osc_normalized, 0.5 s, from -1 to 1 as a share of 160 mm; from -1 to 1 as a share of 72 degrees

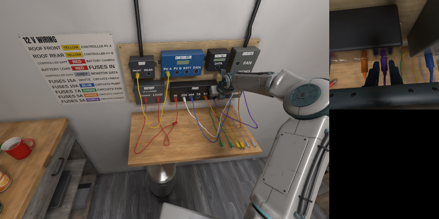R 750 66 1030, 50 19 -84, 35 -94 0, 20. Base. Head 15 43. Camera 4 171 1576, 71 18 -68, 25 -97 0

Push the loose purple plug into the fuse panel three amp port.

[-0.014, -0.004, -0.001, 0.000, 0.000, 0.000, 1.00, 0.000, 0.000, 0.000, 0.000, 0.000]
